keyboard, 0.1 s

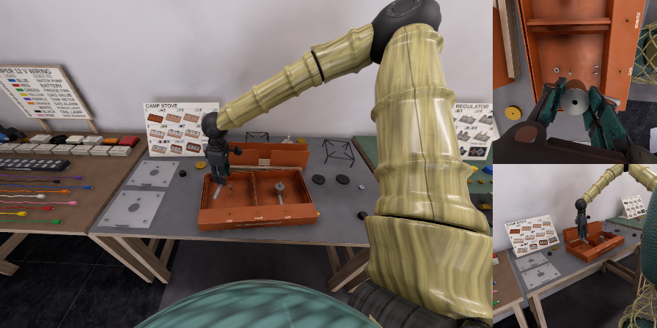R -101 531 506, 0 100 0, -24 0 -97, 40. Base. Head -18 43. Camera 693, 0 68 74, 100 0 0

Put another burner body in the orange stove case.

> d7 f3 w4 q5 x10
